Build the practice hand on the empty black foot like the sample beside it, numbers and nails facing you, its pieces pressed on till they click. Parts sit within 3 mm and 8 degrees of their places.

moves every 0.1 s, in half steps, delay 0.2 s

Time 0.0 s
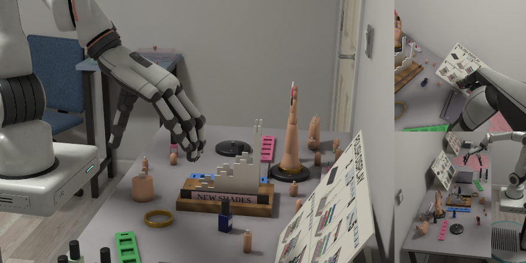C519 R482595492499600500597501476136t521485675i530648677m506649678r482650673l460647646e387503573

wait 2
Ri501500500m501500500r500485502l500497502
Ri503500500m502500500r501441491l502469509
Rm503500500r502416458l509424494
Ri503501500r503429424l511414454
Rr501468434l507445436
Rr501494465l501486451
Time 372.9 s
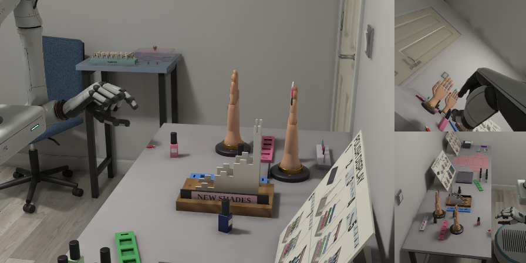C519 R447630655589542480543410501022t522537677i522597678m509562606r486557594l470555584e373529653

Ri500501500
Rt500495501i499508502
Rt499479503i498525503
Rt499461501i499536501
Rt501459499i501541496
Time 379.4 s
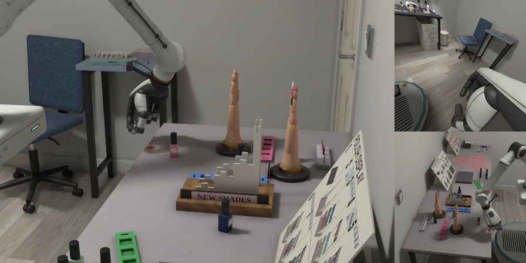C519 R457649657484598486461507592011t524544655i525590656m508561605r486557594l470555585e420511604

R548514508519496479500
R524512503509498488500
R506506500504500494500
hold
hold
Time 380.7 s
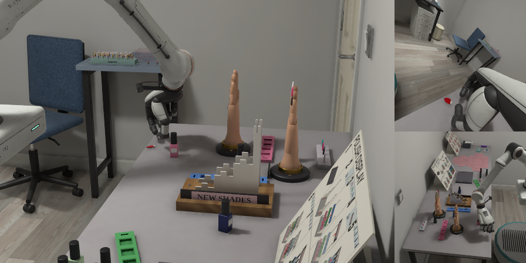C519 R469653659501600500457501590011t524544655i525590656m508561605r486557594l470555585e422513602

R479520489500490500500
R486516493500492500500
R494514496
hold
hold
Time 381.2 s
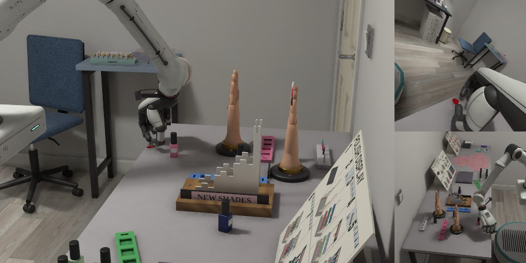C519 R465658658501600500450500587011t524544655i525590656m508561605r486557594l470555585e424515603

hold
R498498498
hold
R498502498500502500500
R498504496500504500500
R498506496
R498504498
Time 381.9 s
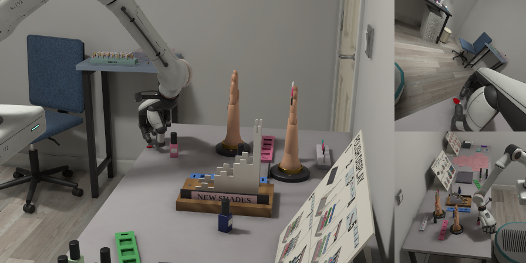C519 R465659657500600500451501587011t524544655i525590656m508561605r486557594l470555585e424515603

R498504500
R498504500
hold
hold
R498500498
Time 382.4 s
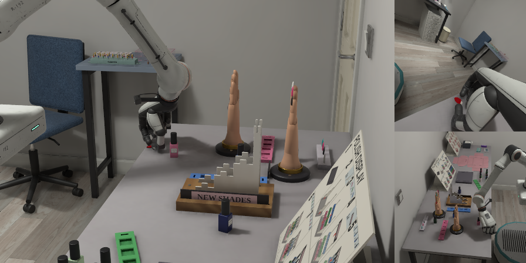C519 R465660657500600500452500587011t524544655i525590656m508561605r486557594l470555585e425516603

hold
R498502498i499500501
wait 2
Rt500505500i500496501
hold
Ri500496501
Rt500503499i501495500
hold
Rt500502500i500495501
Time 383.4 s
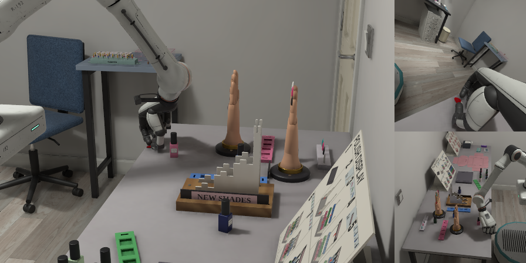C519 R464660658500600500452500588004t524548655i525587656m508561605r486557594l470555585e425516603

Rt500502501i500496501
R498500496t500503500i500496501
Rt500499500i500499500
Rt500501498i500498498m500501498r500500498l500500498
Rt500502498i500497498m501500495r500500496l501500496
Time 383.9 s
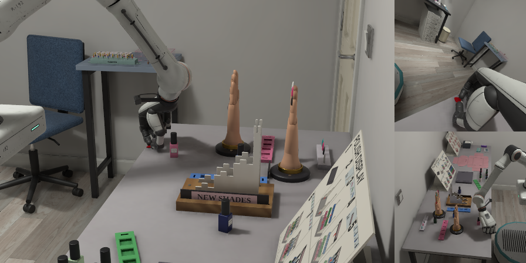C519 R465660657500600500452500588000t524551655i526582657m508561605r486557594l470555585e425516603

Rt501504499r500500496
Rm500500495r500500496l501501496
Rt501503499m500500495r500500496l501501496
Rr500500496
Rm500500496r500501496l500501497
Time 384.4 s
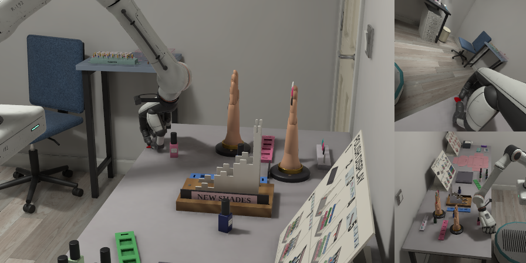C519 R465660657500600500452500587000t524551654i526581656m509562599r486557589l470556580e425516603

Rm500501496r500501496l500501497
R498500498
R498496498m500501497r499501498l500501498
R498490498
R498488498i500497499m500501499r499502498l500501499
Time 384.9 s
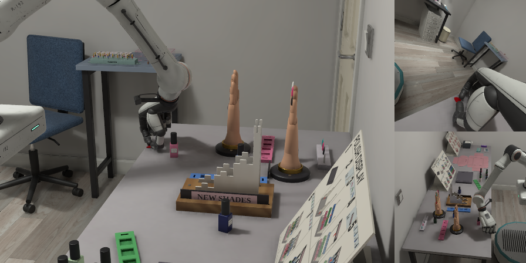C519 R465660657500600500451501587000t525551654i526581656m509562593r486558583l470557575e425516603

R498488498500508500500
R498492498500520500500
R500496498502530500500
R500498498502534500500
R500498496500534498500
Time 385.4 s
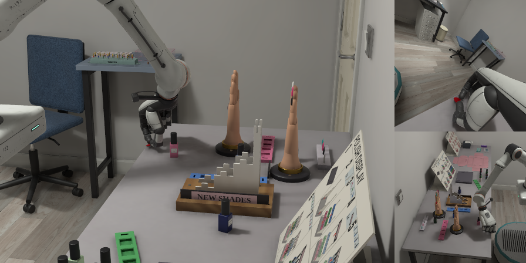C519 R465659657500600500463500593000t525551654i526580656m509563591r486560582l469559574e423513602

R498498496500532498500
R496498498502532500500
R498496498502532498500
R498498496500532498500
R498498498500532498500
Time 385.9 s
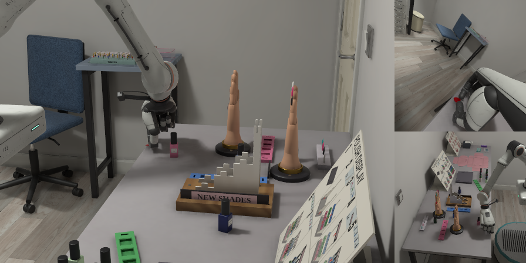C519 R465659657500600500491500600000t525551654i526580656m509563591r486560581l469559574e419508600

R498498498500532500500
R498496498500532498500
R498496498500524498500
hold
hold
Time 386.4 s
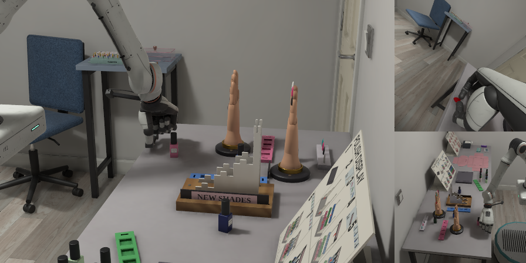C519 R464658656500600500523500597000t525551654i526580656m509563591r486560581l469559574e415504601

R498498498
hold
R496498498502504500500
R492500500502506500500
R486502501500506500500
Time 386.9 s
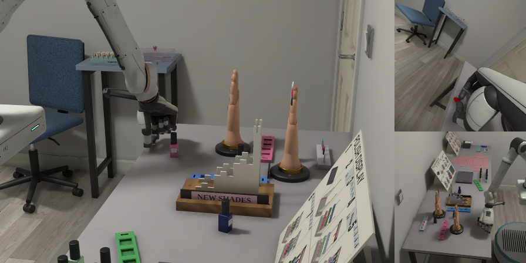C519 R464659656500600500525500597000t525551654i526580656m509563591r486560581l469559574e415504600

R486502501
R488502501
R494504500
R498504498
R498502498
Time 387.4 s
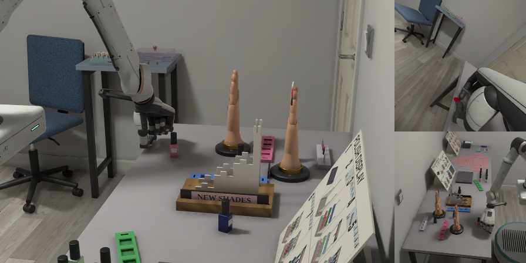C519 R462660657500600500527500596000t525551654i526580656m509563591r486560581l469559574e414504601

hold
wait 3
R496496498
hold
R496498500
R498500500
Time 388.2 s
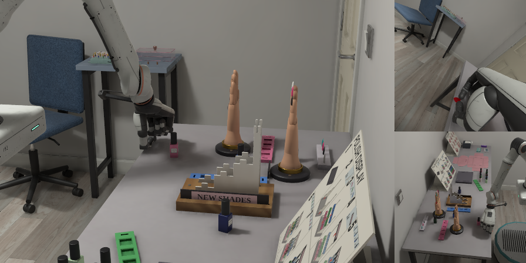C519 R461660657500600500527500596000t525551654i526580656m509563591r486560581l469559574e414504601

hold
hold
Rt500502500
Rt500501500i500499500
Rt500499500i500501500
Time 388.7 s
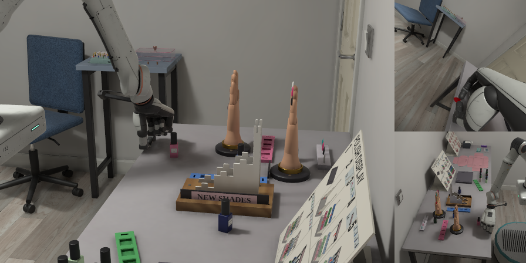C519 R461660657500600500527500596000t525551654i526580656m509563591r486560581l469559574e414504602

Rt500498500i500502500
Rt500497500i500503500
Rt500494500i499507500m500499505r500498503l501498503
Rt500494500i499508500m500499508r500498506l501497504
Rm500500509r500499505l501497505
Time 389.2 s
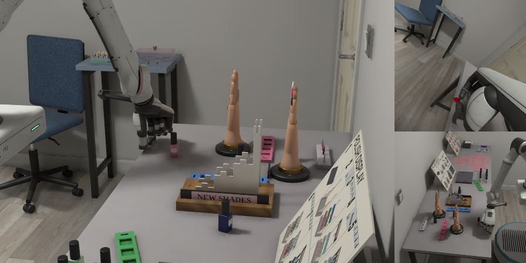C519 R461660657500600500527500596006t525547654i525586656m509563594r486558583l469557576e414504602

Rm500500508r500500503l501499507
Rm500500503r500500503
Rm499500503r500500503l500501504
Rm499500502r500500503l500500502
Rr500500503
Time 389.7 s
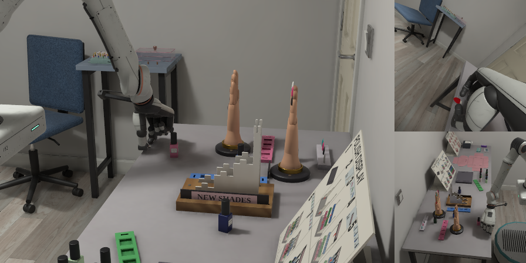C519 R461660657500600500527500596012t525543654i525590656m509562604r486558590l469556584e414504602

Rm500500502r500500503
hold
R500496498m500500501r500500502
R502482498
R504466496
R506458496
R508464496
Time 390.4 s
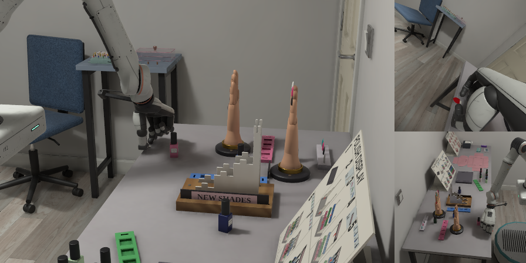C519 R462658657500600500527500596012t525543654i525590656m509562605r486557594l469555584e413502600

R506476496
R504488498
R500496498
hold
hold
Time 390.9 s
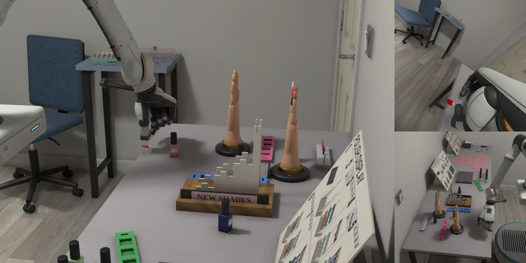C519 R464651656500600500527500596012t525543654i525590656m509562605r486557594l469555584e410499599

Rt500499502i499502503
Rt500491511i497513514
Rt499471522i496535522
Rt498452519i496548516
Rt500456510i500540505
Rt498471499i501521497
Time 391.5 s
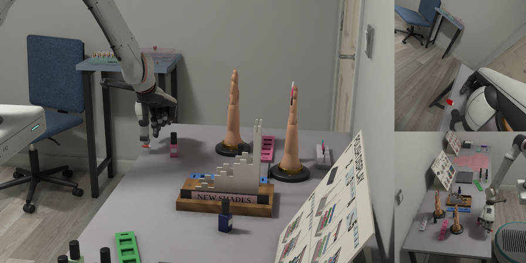C519 R464651656500600500527500596073t523505678i520636679m509562605r486557594l469555584e410499599

Rt498487497
hold
hold
R479496511500500508500t500508501i500499500
R455494522503498516500t500515502i500494500
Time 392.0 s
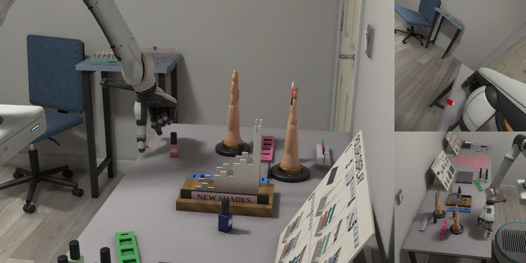C519 R464651656500600500527500596096t521485675i521642678m509562605r486557594l469555584e410499599

R433492531501496524500t500517501i500492499
R415494532500496532500t500514501i500493499
R407496528498496538500t500512500i500492499
R405498521494496540500t500513500i500489500
R402500511488496541500t500511500i500488500
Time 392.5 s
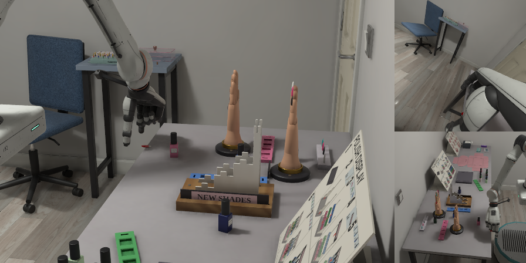C519 R444650664476597499524507597069t522506677i521631678m509562605r486557594l469555584e408499602

R400502503484496541500t500510500i500488500
R400502495478496541500t500509500i500488500
R401502485472498541500t500509500i500488500
R403504475466498540500t500509500i500488500
R404504465460498538500t500509500i500488500
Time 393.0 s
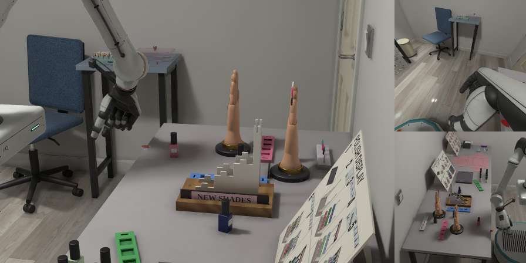C519 R417650663444581482514531594043t522523677i521611678m509562605r486557594l469555584e408502609

R412504456453500532500t500509500i500488500
R422506450447500529500t500510500i500488500
R433506443443500523500t500511500i500488500
R443506439439498517500t499511500i500489500
R455506438438498507500t500510500i500494500
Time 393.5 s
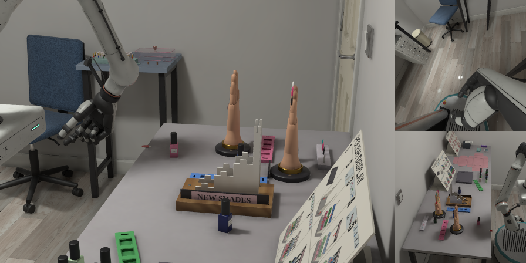C519 R394650649425548454501571571019t522537677i522593678m509562605r486557594l469555584e407508618

R465504442438498501500t500504500i500496500
R477504441440496495500t500500499
R487504443439496489500t500504498i501493498m500500499r500500499l501500499
R495502446441496481500t500502500i500499500m500500501r500499500l501500500
R502502448443494475500i500501500
